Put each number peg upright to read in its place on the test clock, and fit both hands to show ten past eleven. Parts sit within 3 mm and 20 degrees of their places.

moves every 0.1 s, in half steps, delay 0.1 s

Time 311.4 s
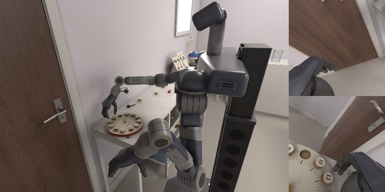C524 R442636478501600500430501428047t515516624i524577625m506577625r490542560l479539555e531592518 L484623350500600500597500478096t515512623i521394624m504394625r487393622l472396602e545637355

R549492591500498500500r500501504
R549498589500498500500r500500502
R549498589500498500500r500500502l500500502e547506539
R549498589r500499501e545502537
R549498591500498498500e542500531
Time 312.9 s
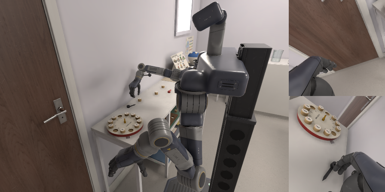C524 R480634552500600500435500424046t515516624i524578625m507578625r490540566l479539559e564592543 L484623351500600500597500478096t515512623i521394624m504394625r487393622l472396602e545637355

R525528543500498500500
R513530523
R505518507
hold
R502498498
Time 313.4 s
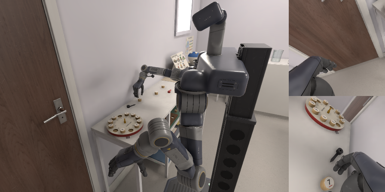C524 R486641563500600500436500423046t515516624i524578625m507578625r490540566l479539559e563591543 L484623351500600500597500478096t515512623i521394624m504394625r487393622l472396602e545637355

hold
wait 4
R502498496
hold
hold
R502500500
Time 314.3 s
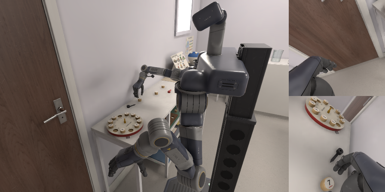C524 R486641562500600500436500423046t515516624i524578625m507578625r490540566l479539559e564591543 L484623351500600500597500478096t515512623i521394624m504394625r487393622l472396602e545637355

R500508500t500505500i500496500m500495500
R498522498
R500530498i500496500m500495500
R500532498t500504500i500496500m500495500
R502524498t500504500i500496500m500495500
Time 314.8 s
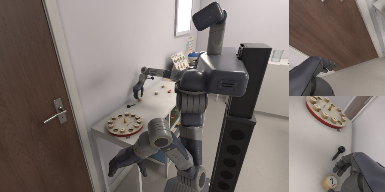C524 R486647562500600500436500423036t515521624i524573625m507572625r490540566l479539559e562593542 L484623351500600500597500478096t515512623i521394624m504394625r487393622l472396602e545637355

R502512498t500504500i500496500m500495500
R502504500t500504500i500496500m500495500
Rt500504500i500496500m500495500
Rt500499500i500496500m500499500
Rt500501500i500501500m500499500
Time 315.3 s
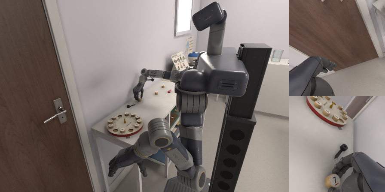C524 R486649562500600500436500423027t515525625i524568625m507566626r490540566l479539559e562594542 L484623351500600500597500478096t515512623i521394624m504394625r487393622l472396602e545637355

R502490498t501515496i499495498m499494497r500501499l500500499
R502478498t503528491i499490497m499488495r500500497l500500497
R502460498500502500500t503531489i498486496m499486494
R501444494500504500500i498485496m500485494r500500497
R499442478500512500500r500500497l501501498e528492513
